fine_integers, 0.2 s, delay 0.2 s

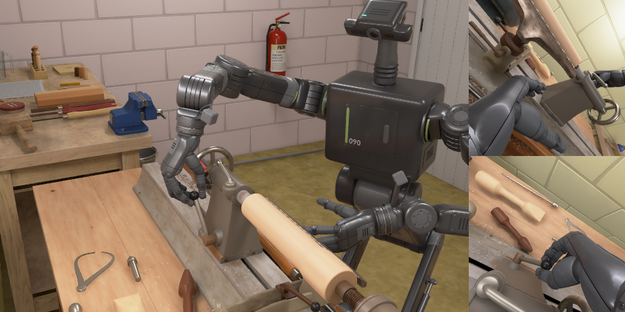R 642 -153 1049, -28 29 -92, 83 -41 -38, 11, tips 21 35 125, 20 64 127, 5 58 125, -12 55 122, -28 57 109. L 504 55 1007, 5 -100 -6, -97 -6 22, 96, tips 15 12 123, 21 -106 124, 4 -106 125, -13 -107 122, -28 -104 102. Camera 1369 523 1548, -73 -57 -38, -62 79 0
64228,-15260,104907,-23468,-14046,1298,1091,2056,3505,12453,1956,6409,12662,450,5783,12488,-1241,5470,12181,-2794,5693,10936,50352,5531,100742,13905,-10550,10548,9600,1505,1197,12309,2110,-10565,12424,396,-10618,12530,-1255,-10691,12154,-2815,-10437,10222

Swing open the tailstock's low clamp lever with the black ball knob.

64486,-15106,105382,-23420,-14112,1146,2553,1789,2496,12350,1963,7078,12565,433,6825,12429,-1241,6457,12129,-2796,6782,10935,50383,5571,100707,13903,-10549,10547,9600,1503,1196,12309,2112,-10564,12424,395,-10617,12530,-1257,-10692,12153,-2817,-10436,10223
